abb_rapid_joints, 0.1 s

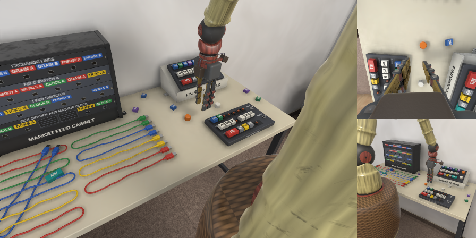R joints 3 18 39 92 0 32 -113, 561 -30 84, -1 0 -100, 94 35 -1, 36. Torso joints 303. Base. Camera -57 274 570, 72 -24 -65, -29 -96 3
MoveAbsJ [3.3,17.8,39.0,91.8,-0.2,31.5,-113.4], vmax, fine, tool0;
g_MoveTo 36.3;
Set_torso [302.8];
Set_base [0.0,0.0,0.0];

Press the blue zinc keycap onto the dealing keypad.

MoveAbsJ [-0.6,22.1,37.1,86.6,1.0,34.1,-114.8], vmax, fine, tool0;
Set_base [0.2,-0.2,0.0];
